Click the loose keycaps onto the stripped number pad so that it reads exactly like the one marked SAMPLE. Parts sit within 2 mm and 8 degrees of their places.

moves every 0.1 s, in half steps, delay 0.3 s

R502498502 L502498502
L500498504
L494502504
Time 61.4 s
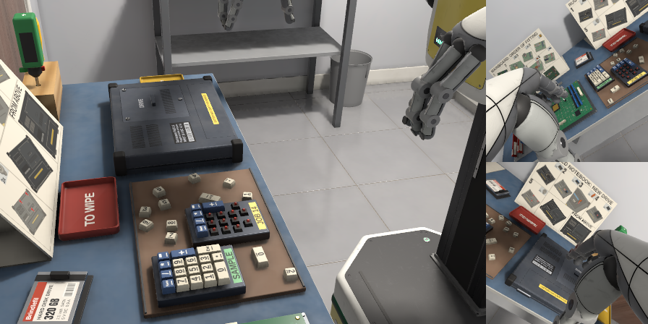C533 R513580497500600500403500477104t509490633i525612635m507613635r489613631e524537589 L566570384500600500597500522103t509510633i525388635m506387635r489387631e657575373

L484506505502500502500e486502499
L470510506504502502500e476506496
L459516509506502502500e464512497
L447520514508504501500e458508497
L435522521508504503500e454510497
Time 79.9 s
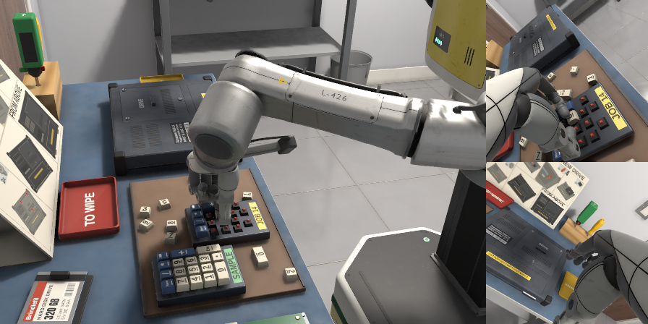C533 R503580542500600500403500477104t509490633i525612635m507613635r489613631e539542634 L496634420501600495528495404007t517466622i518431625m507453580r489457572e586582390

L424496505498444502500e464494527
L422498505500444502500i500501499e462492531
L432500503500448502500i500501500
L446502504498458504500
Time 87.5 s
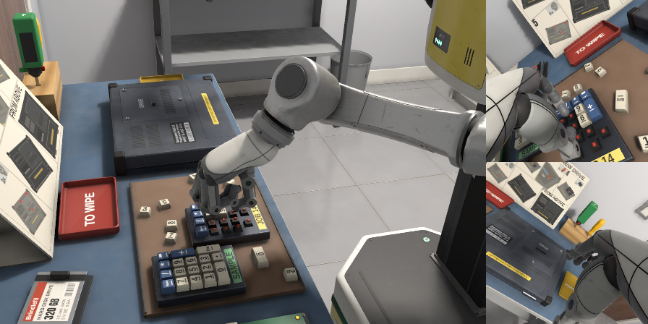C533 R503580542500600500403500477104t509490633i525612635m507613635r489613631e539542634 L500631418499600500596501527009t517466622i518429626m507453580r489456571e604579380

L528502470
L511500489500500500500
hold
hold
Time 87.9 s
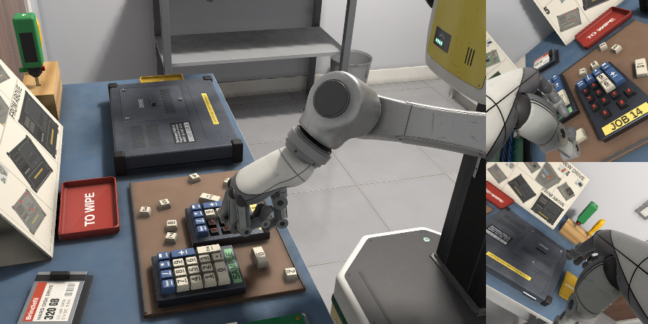C533 R503580542500600500403500477104t509490633i525612635m507613635r489613631e539542634 L511631405500600500597500524008t517466622i518431624m507453580r489456571e618574375

L502516500498502506500
L502534500497504512500
L504538502497504516500
L504532504497502516500
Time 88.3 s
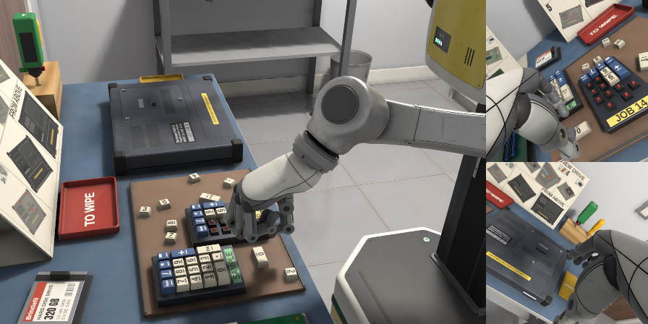C533 R503580542500600500403500477104t509490633i525612635m507613635r489613631e539542634 L512631403500600500597500524007t517466622i518432624m507453580r489456571e620574374

L504524504
L502514502t500498500i500502500
L502506502t501495500i501505500e498500500
L502502502t501495500
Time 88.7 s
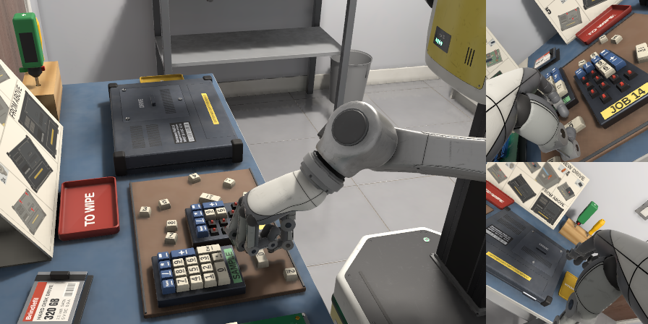C533 R503580542500600500403500477104t509490633i525612635m507613635r489613631e539542634 L512639403490599498597511522007t517466622i518432624m507453580r489456571e624580374

Lt501495500i501505500
Lt500498499i500502499
Lt500495498i500505497m500500498r500500498
Lt501493497i501507496m500500496r500500497
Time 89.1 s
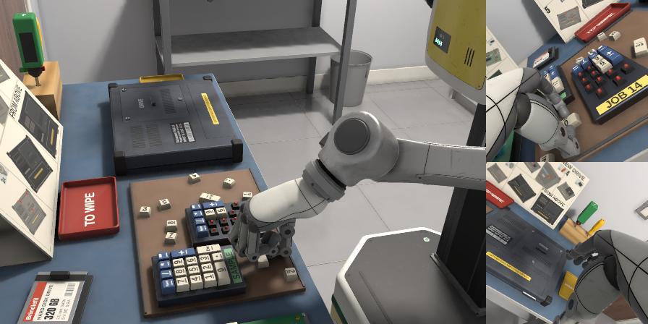C533 R503580542500600500403500477104t509490633i525612635m507613635r489613631e539542634 L513641403489599497597512522003t517463623i519434624m507453580r489456571e624580374

Lt501493497i501506497r500500497
Lt501492497i501506498m500500497r500500497
Lt501492497m500500497r500500497
L498490500501500488500t501492498m500500497r500500497
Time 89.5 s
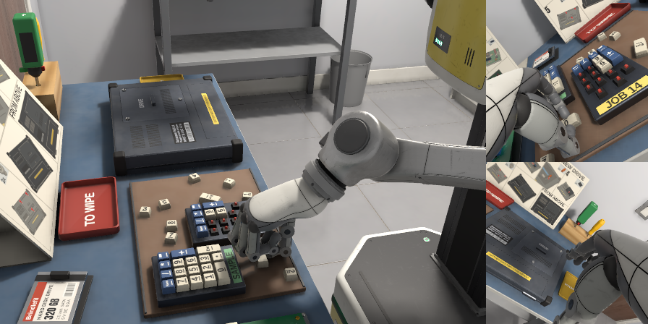C533 R503580542500600500403500477104t509490633i525612635m507613635r489613631e539542634 L513641403489599498597511522002t517463623i519435623m507453578r489456569e624580374

L496478500504502478500t501492498m500500497r500499497
L498464504503508484500t501493498m500500497r500499497
L500454506502518494500
L501458508500538498500t501493497m500500497r500499497
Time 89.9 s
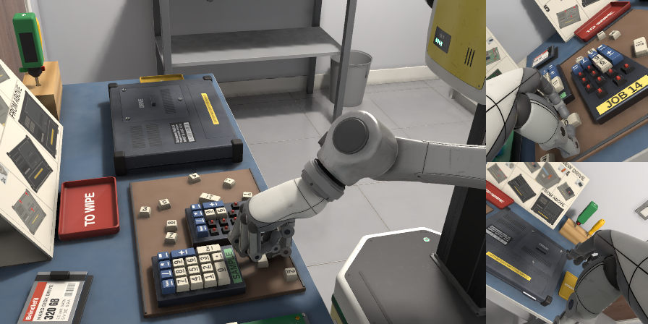C533 R503580542500600500403500477104t509490633i525612635m507613635r489613631e539542634 L512641403492600498597508522002t517463622i519435623m507453574r489456565e623579374

L501470510500554500500
L499484512500562500500
L497492512500564500500t501493497m500499499r500499499
L497498512500564500500
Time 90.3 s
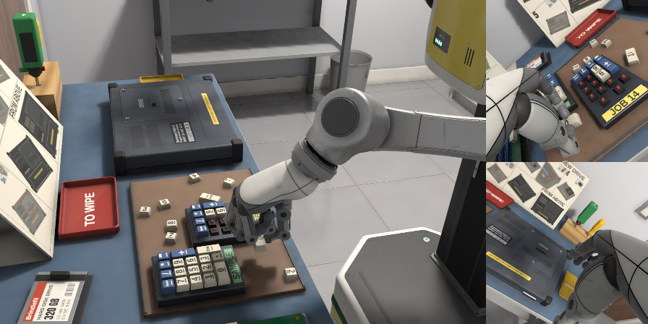C533 R503580542500600500403500477104t509490633i525612635m507613635r489613631e539542634 L512633404500600500600500507002t517463623i519435624m507453570r489455562e621572374

L499498512502564500500
L499496512502564498500
L499498514500564500500
L499498514500564500500
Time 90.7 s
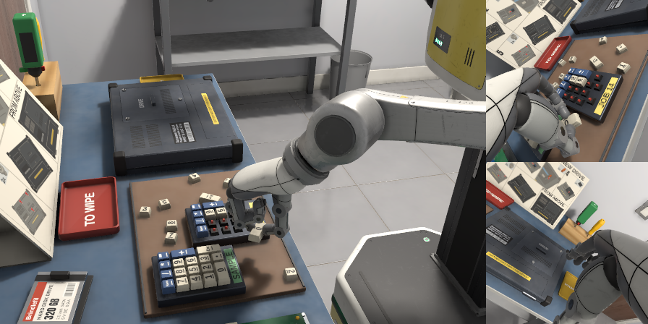C533 R503580542500600500403500477104t509490633i525612635m507613635r489613631e539542634 L511631406500600499592500461002t517463623i519435624m507452568r489454560e619568375

L499498512500564498500
L497498514500564498500e436518525
L497498514500564498500
L499498512500564498500
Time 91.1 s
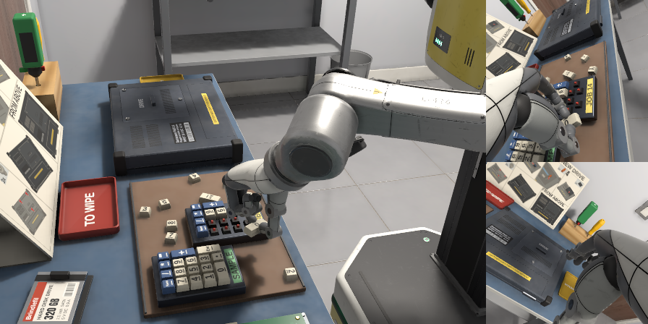C533 R503580542500600500403500477104t509490633i525612635m507613635r489613631e539542634 L511631409499600499563500423003t517463622i519435624m507452568r489454560e612571377

L499498512500564498500
L499500514500564498500
L499500514498564498500
L499500512498564498500
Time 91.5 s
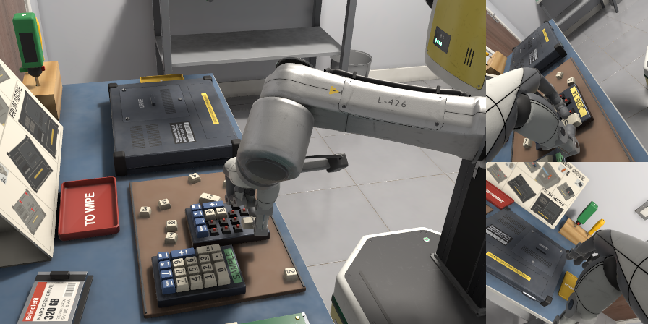C533 R503580542500600500403500477104t509490633i525612635m507613635r489613631e539542634 L510631411499600500521500402003t517463622i519435624m507452568r489454560e599575382

L499498512498564498500e429498551
L499500512498564498500
L499500512496564498500e438488553
L501500514496564498500e443474550
